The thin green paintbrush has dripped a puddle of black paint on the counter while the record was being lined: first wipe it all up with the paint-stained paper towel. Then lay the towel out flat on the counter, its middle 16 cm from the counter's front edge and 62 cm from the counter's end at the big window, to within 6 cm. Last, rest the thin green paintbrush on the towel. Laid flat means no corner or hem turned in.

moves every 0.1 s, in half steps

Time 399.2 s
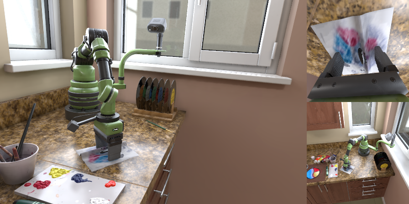C515 R467583392500600500439500579076

R453504516500518500500
R455504514500518500500
R455504514
R457504514500486500500
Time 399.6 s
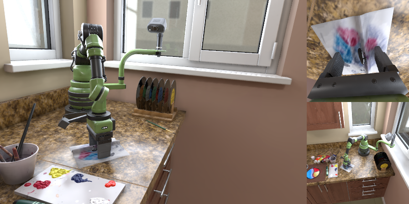C515 R460583394500600500446500584076

R459504514500454500500
R465504513500430500500
R474504511500420500500
R490504506500426500500
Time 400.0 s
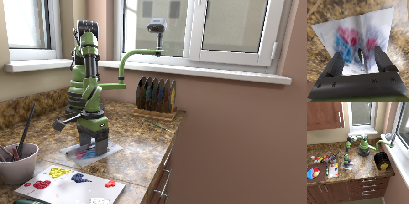C515 R454583396500600500419500558076

R506504498500438500500
R522504493500456500500
R532504489500470500500
R539504488500480500500
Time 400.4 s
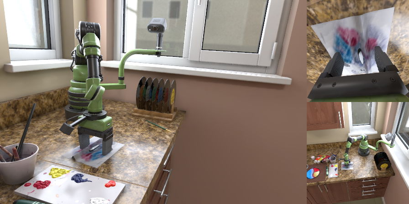C515 R458583395500600500407500536076

R539504486500484500500
R541504486500486500500
R541504488500486500500
R541504488500486500500
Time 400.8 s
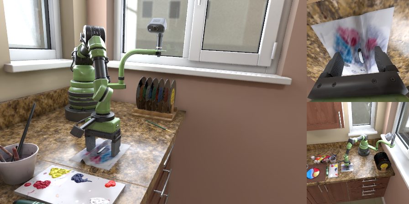C515 R465583392500600500404500528076

R541504488500486500500
R541504488500486500500
R539504488500486500505
R532504489500488500500
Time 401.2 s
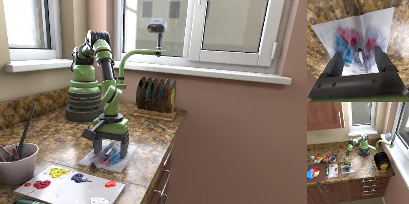C515 R470583390500600500402500522076

R528504491500488500510
R524504491500488500500
R522504491500488500505
R520504493500488500500
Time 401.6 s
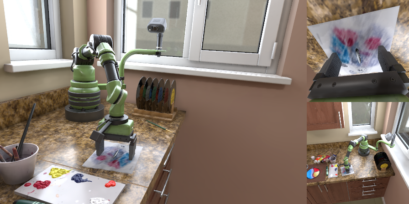C515 R475583388500600500401500515090

R518504493500488500500
R514504497
hold
R502504500500498500500
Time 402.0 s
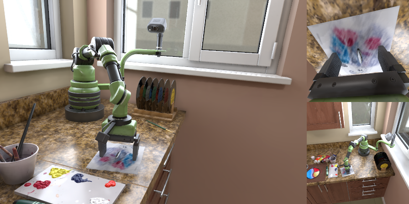C515 R477583387500600500400500510091

R500504500
hold
hold
hold
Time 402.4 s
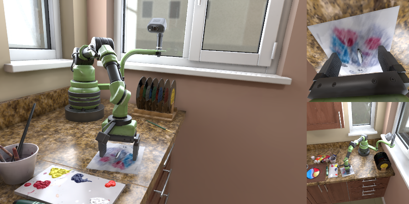C515 R477583387500600500400500509090

hold
hold
hold
R498504498500500500490
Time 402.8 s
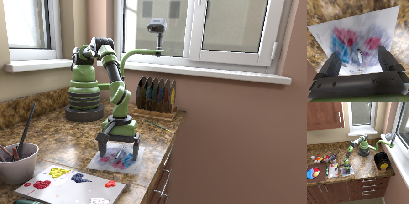C515 R477583387500600500400500509091

R494504494500500500490
R492504492500500500490
R491504488
R489504486
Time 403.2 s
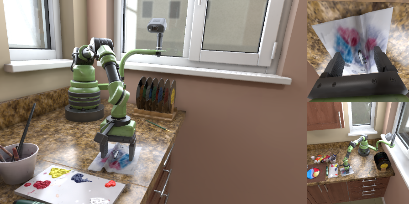C515 R477583386500600500400500510074

R489504484
R491504488
hold
R496504498
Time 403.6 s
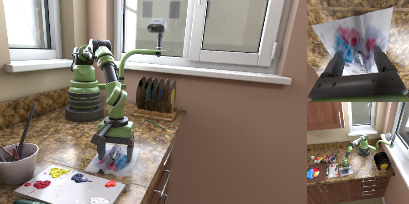C515 R475583384500600500400500509074

hold
hold
hold
hold
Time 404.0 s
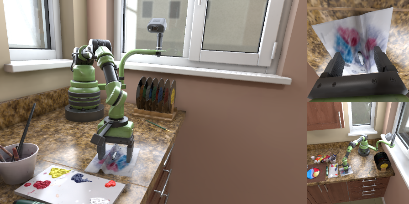C515 R475583384500600500400500509074

hold
R500504504500500500506
R504504508500500500512
R505504512
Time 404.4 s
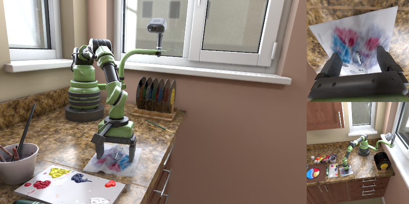C515 R476583385500600500400500509086

R507504514502500500506
R509504514
R509504514
hold
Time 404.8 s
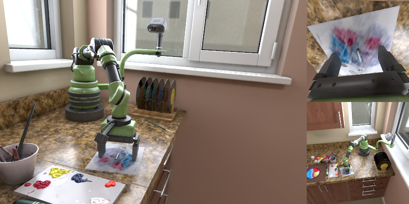C515 R477583387500600500400500509091

hold
R500504504500500500500
hold
hold
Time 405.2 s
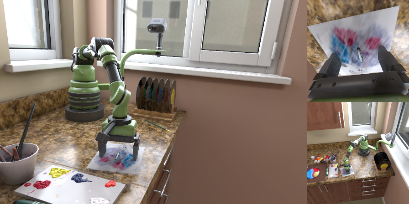C515 R477583387500600500400500509091

hold
hold
hold
hold
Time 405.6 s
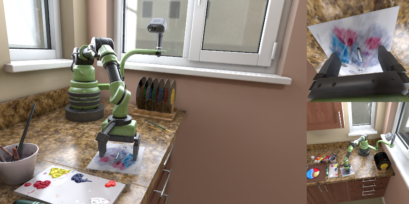C515 R477583387500600500400500509091

hold
hold
hold
R500488502
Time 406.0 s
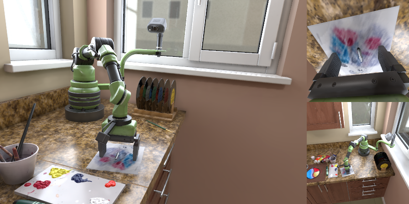C515 R477583387500600500400500509091

R504474502500500500490
R518468499500500498490
R536472498500500498462
R552484496
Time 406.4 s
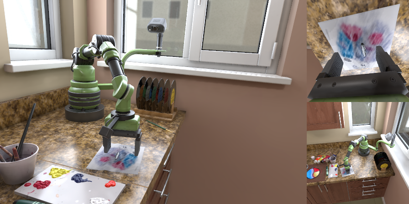C515 R481578387501600500400501509072

R562492495500498498460
R562500495500500498473
R558504494500500496500
R542514498
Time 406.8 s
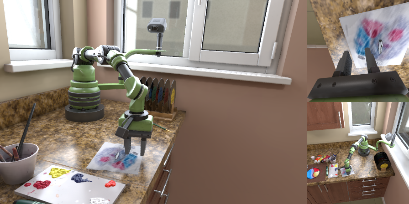C515 R491578386502600500400502509034

R524522499
R510526498
R504526498
R502518500
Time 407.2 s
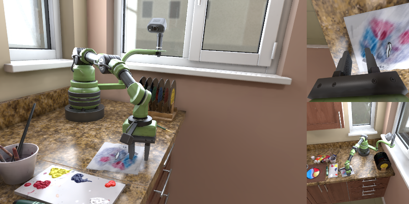C515 R493582386503600500400503509034

R500510500
R500504500
hold
R500504500500500500483
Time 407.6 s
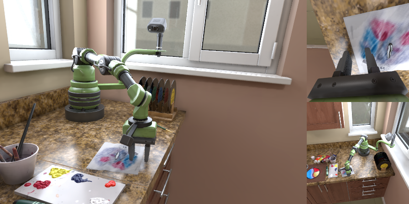C515 R493582386502600500400502509034

hold
hold
hold
hold
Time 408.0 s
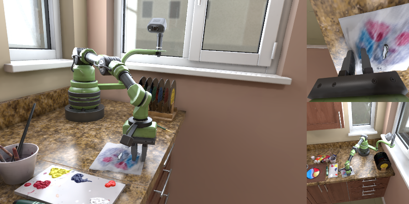C515 R493583386502600500400502509018

hold
hold
hold
hold
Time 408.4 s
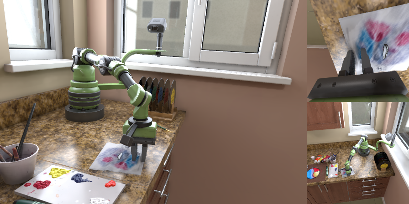C515 R493583386502600500400502509018

R500502500500498500491
R500502500500498500491
hold
R500502500500500500495
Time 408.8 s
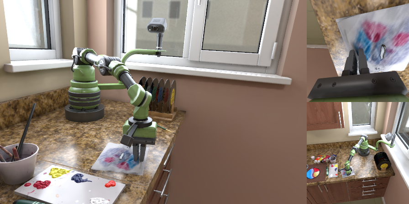C515 R493583386502600500400502508002

hold
hold
hold
R496488500
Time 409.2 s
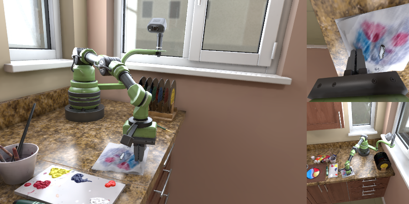C515 R493583386502600500400502509002

R492470502500500502500
R488456501
R488454501500500504500
R492466500
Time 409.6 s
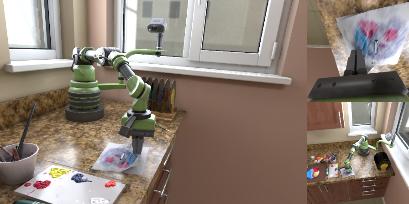C515 R492576386501600500400501509002

R496482500
hold
hold
hold
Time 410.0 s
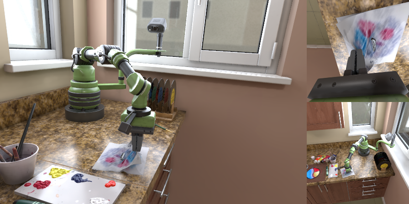C515 R491575386500600500400500508002

hold
hold
hold
hold
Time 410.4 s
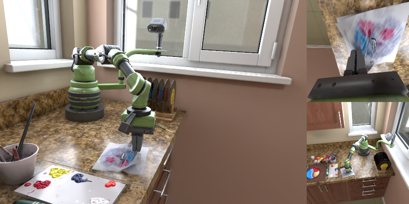C515 R491575386500600500400500508002

hold
R486486501
R470470503
R446452502
